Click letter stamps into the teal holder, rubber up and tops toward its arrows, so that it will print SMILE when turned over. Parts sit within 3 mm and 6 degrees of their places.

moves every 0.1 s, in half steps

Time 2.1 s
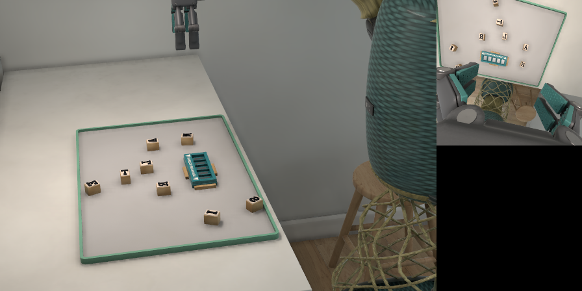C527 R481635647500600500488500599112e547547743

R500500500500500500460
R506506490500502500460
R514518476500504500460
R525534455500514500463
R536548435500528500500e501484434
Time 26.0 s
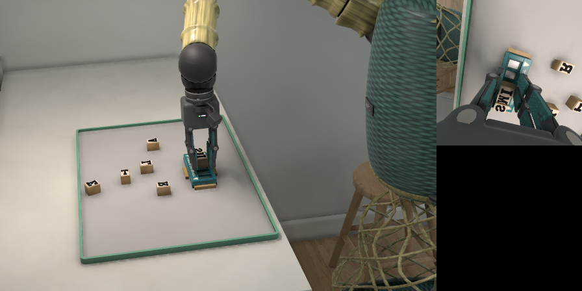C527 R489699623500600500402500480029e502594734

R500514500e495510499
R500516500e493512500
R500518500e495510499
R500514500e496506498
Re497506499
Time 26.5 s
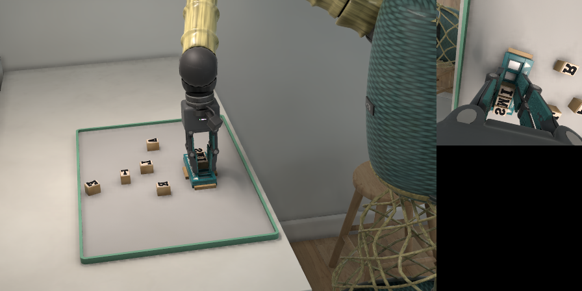C527 R489700623500600500402500480029e501595733

hold
R500514500
hold
R500512500
R500506500
R500498500
R500496500
R500494500
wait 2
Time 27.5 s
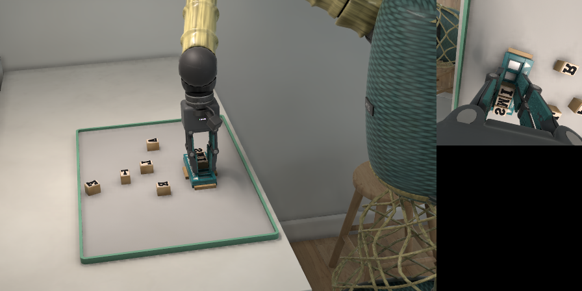C527 R489700623501600500402501480029e501595733

R500498500
R500500500501500502521
hold
R500500500
hold
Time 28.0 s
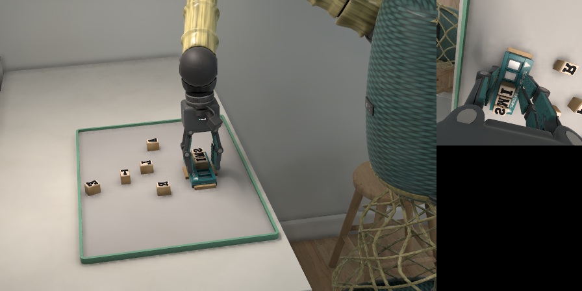C527 R489700623500600500402500480050e501594733

hold
hold
R500482500
R496460500e507490512
R470444501
R440444505
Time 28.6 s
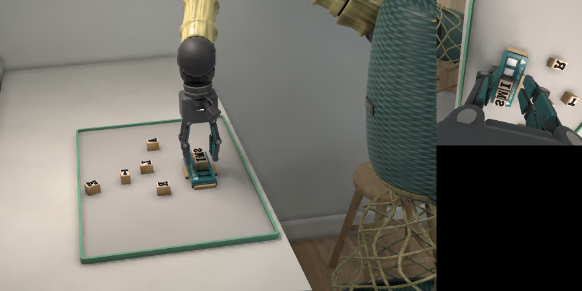C527 R486693624500600500402500480050e503592735

R406464506e495512507
R387490508e484532500
R389518509500498500500e479538492
R409532507e480536486
R445534505e484530488
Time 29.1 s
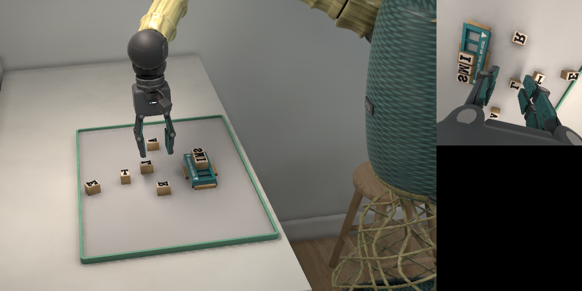C527 R462691625501600500402501479050e499599734

R471530503
R489518502
hold
hold
hold
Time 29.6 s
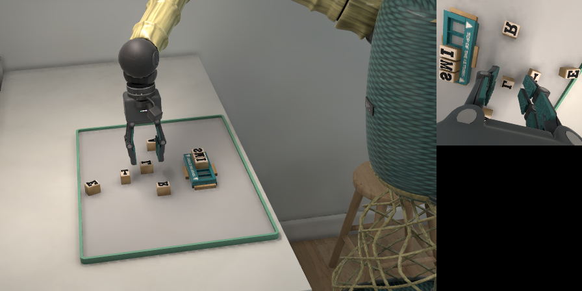C527 R457695626500600500402500479050e498602733

hold
R500516500500502500489
R498532501
R497536499
R499528498
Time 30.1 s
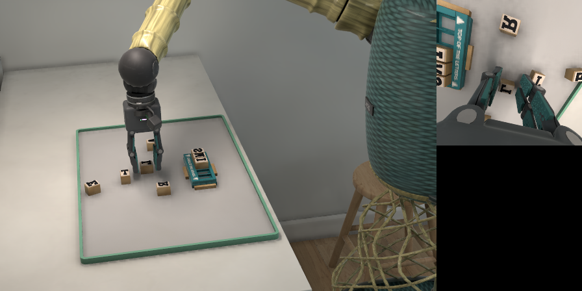C527 R456702626500600500402500480039e497604732

R502516499
hold
hold
R500498500500500500481
hold
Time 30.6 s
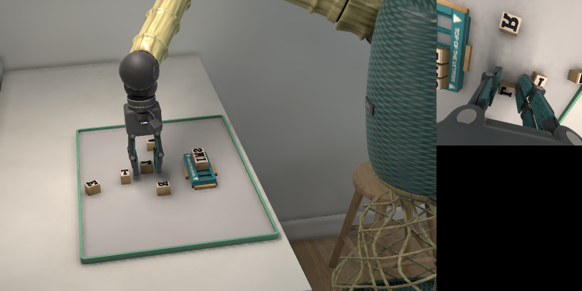C527 R456703626500600500402500480033e497604732

hold
hold
hold
hold
R500480500e503496505
R504458500e507486508
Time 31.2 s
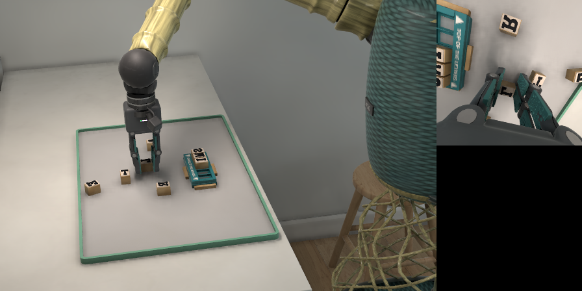C527 R456700626500600500402500480029e497604732

R528434493e516466507
R556428486e522454506
R590450475e521456500
R613482471e516464491
R613506471e512472484
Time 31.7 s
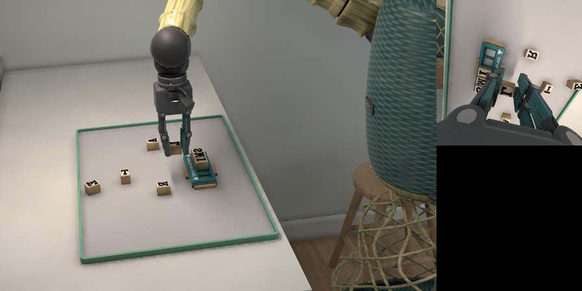C527 R474688621499600500402499480029e502594733

R599514475501502497500e507482480
R568518481e501494481
R538520489499500498500
R514514496
hold
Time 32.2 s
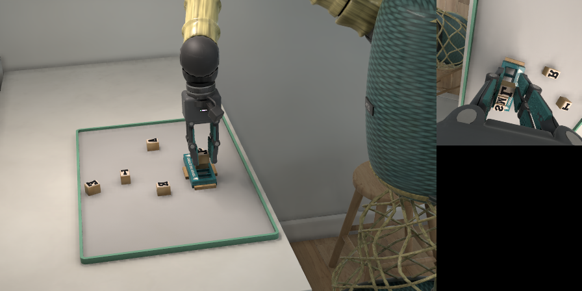C527 R490692618500600500402500481029e502591729

hold
hold
R500512500
R502522499
R502524499
R500522500
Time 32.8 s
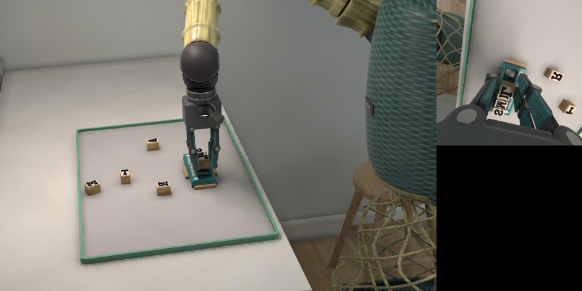C527 R490696617500600500402500481029e502592728

R500518500
R500516500
R500514500e495510499
R500516500e495512499
R500516500e495510499
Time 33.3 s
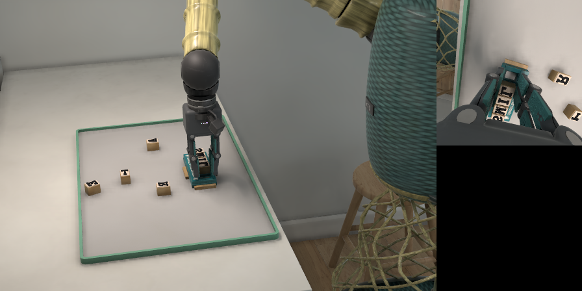C527 R490700618500600500402500481029e500594728

R500514500
R500514500
hold
hold
R500506500
R500498500
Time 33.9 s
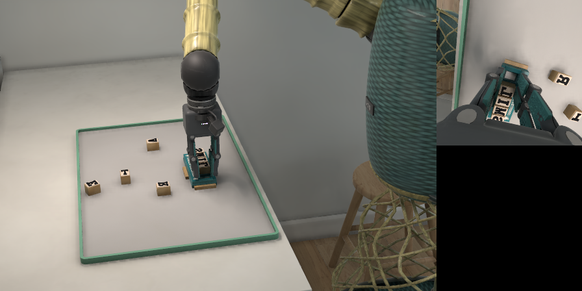C527 R490700618500600500402500481029e500594727

R500496500
R500494500
hold
hold
R500498500
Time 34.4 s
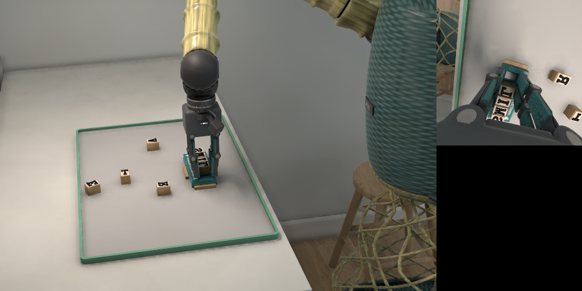C527 R490700618500600500402500481029e500594728

R500502500501500502521
hold
hold
hold
hold
hold
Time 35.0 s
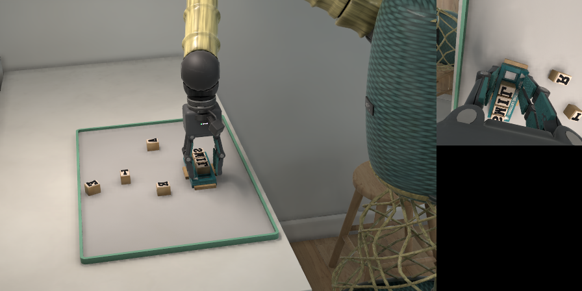C527 R490700618500600500402500481050e501594727

R502480499
R496460498e508490509
R470444492500494500500e505494509
R436444486500488500500e499502498
R404464478500484500500e488518484
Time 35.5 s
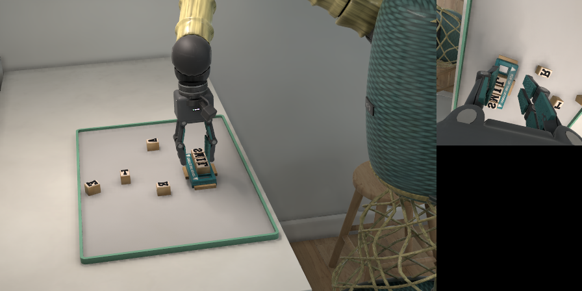C527 R483690616500600500403500477050e502593728

R383488474500480500500e476538467
R373500470500478500500e473546458
R372502471500478500500e473548451
R372502471501480502500e477548444
R372504471499480503500e478548439
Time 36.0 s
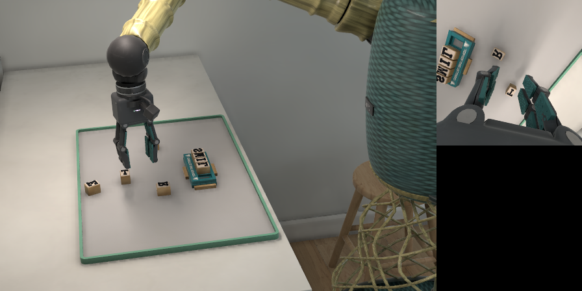C527 R454688609501600500408501460050e495604717

R390520474499482503500e480550442
R409532479499486503500e483550447
R441536486500490504500e488540463
R470530492
R491516496
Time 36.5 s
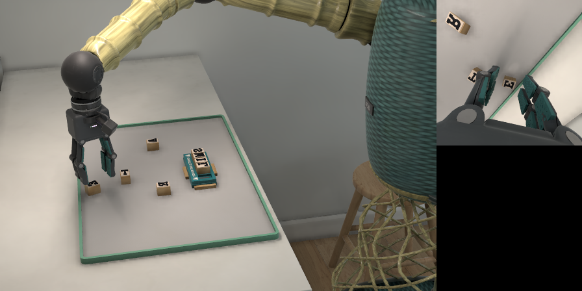C527 R430695604501600500414501448050e491616705

R497506499
hold
hold
hold
R499516498
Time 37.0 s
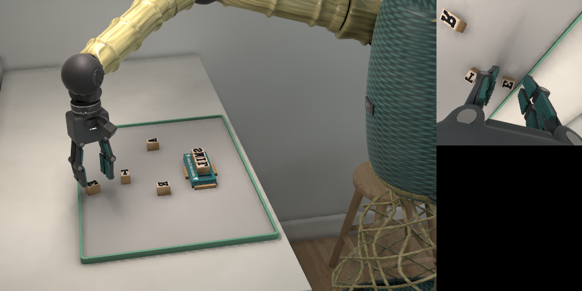C527 R429696604500600500414500448050e491616705

R496532498
R496536498
R498528501
R501516502
hold
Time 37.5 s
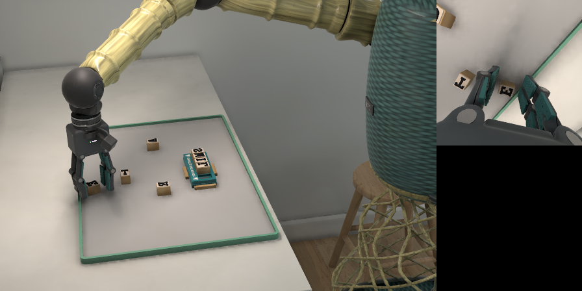C527 R429703603500600500414500448050e490619704

hold
R502498499500500500470
hold
hold
hold
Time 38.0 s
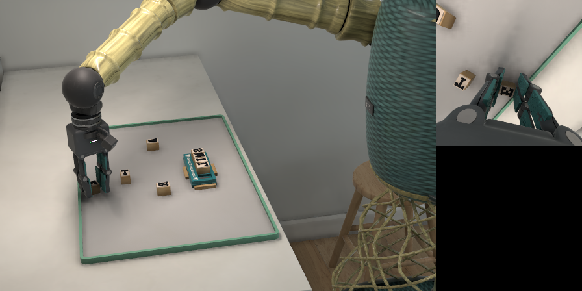C527 R429703603500600500414500448029e490619704

R500500500
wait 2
R500480500
R504458500e504486507
R527434503500504500500
R555428507500510500500
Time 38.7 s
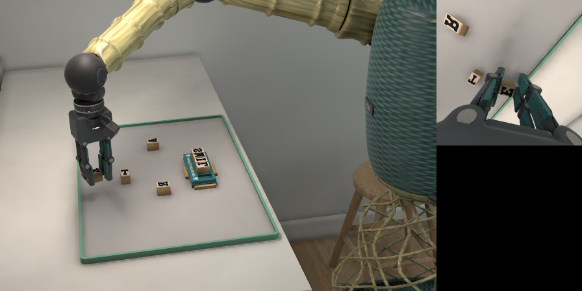C527 R431695604500600500414500450029e491615706

R589448510500516500500e520440546
R619480514501520497500e520448553
R632498516501522497500e520452551
R632498516501522497500e521454543
R632500516501522497500e521456536
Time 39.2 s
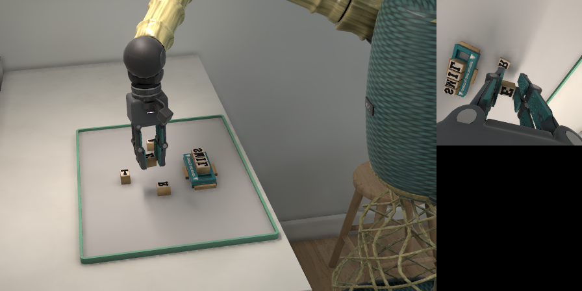C527 R464688608498600500405499468029e497600719

R630502517500522496500e523456528
R617508515500520496500e521464520
R600514513501516497500e514474513
R570520508
R539520503501504497500
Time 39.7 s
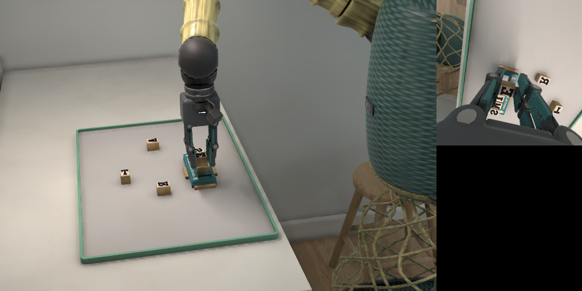C527 R490691611499600500402499481029e502591723

R517514502
hold
hold
hold
R500510500
R500520500
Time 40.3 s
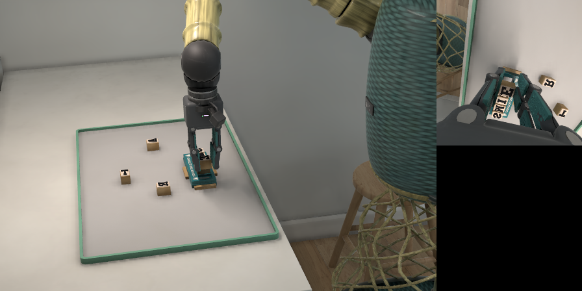C527 R491693612500600500402500482029e502591723

R502526499
R500524500
R500518500e495512499
R500514500e494512501
R500514500
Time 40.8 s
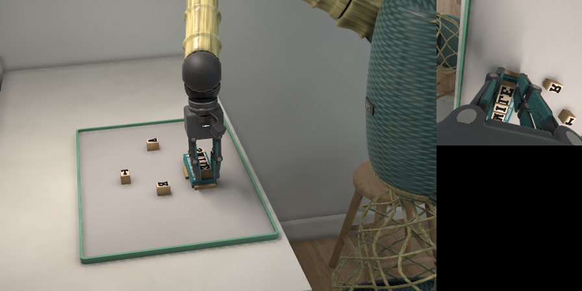C527 R491699612500600500402500482029e500594722

R500514500
R502514499
R500516500498500501500
R500516500
hold
hold
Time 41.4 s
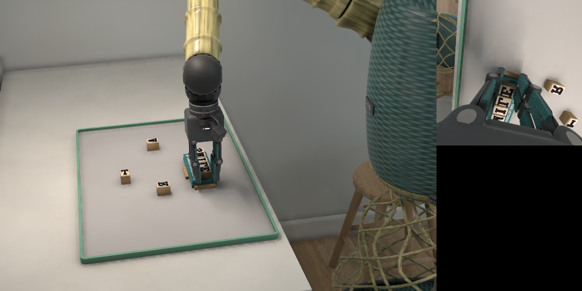C527 R491700612500600500402500482029e500594721

R500506500
R500498500
R500496500
hold
R500494500
hold
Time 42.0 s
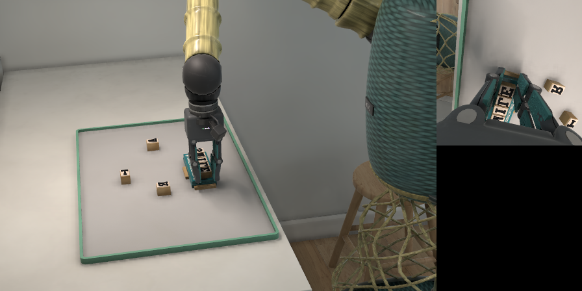C527 R491700612500600500402500482029e500594722

hold
hold
R502500499
R502502499500500500521
R500502500
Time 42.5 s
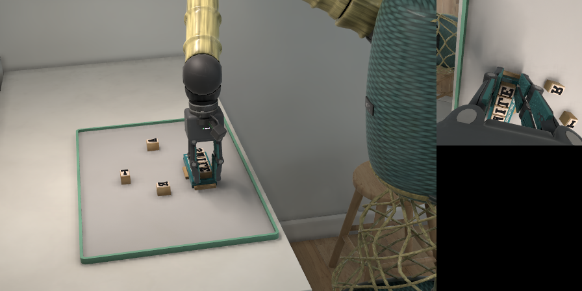C527 R491700611500600500402500482043e500594722

R500502500500500500500
hold
hold
hold
hold
R500480500e504496507
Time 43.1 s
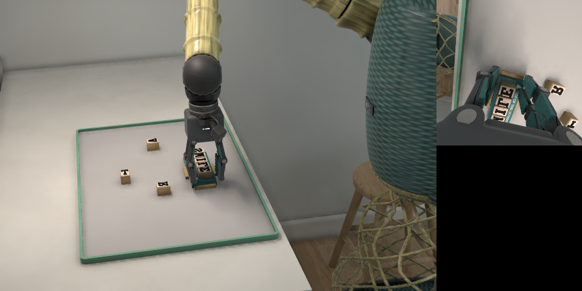C527 R491701612500600500402500482050e500594721

R501458502e509486511
R507430505e517470518
R514412508e525460523
R521410516e529458529
R526418520e528462532
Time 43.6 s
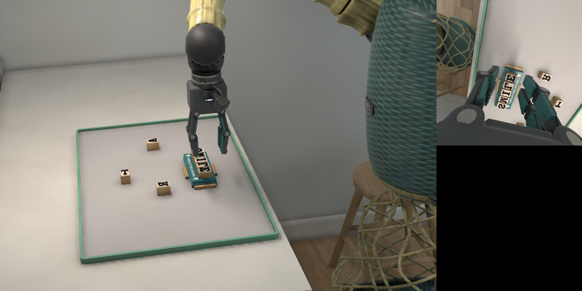C527 R494682614500600500402499482050e505586728

R522440517e521472525
R515464510e514484515
R506484503
hold
R500500500
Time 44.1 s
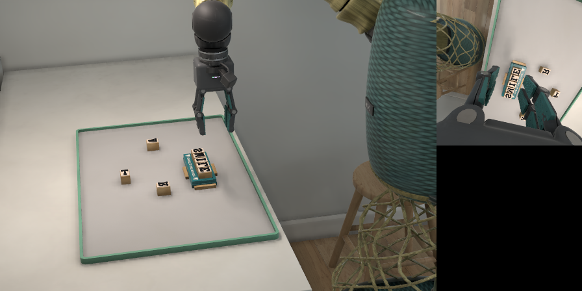C527 R497673616500600500402500482050e509581732

hold
hold
hold
hold
hold
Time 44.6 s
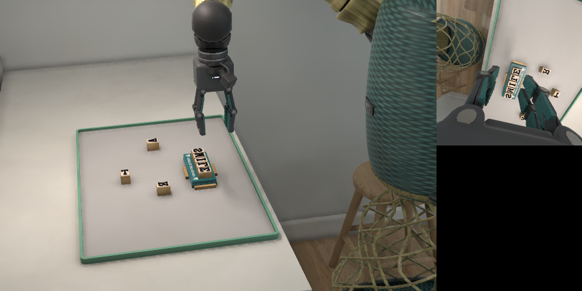C527 R497673616500600500402500482050e509581732

hold
hold
hold
hold
hold
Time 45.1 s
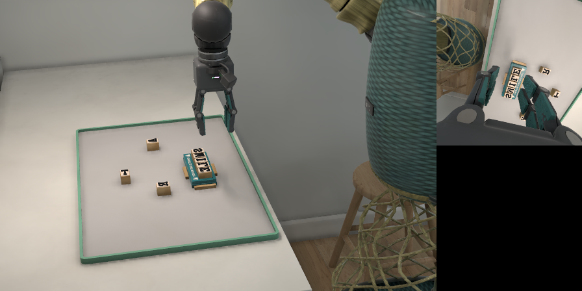C527 R497673616500600500402500482050e509581732

done
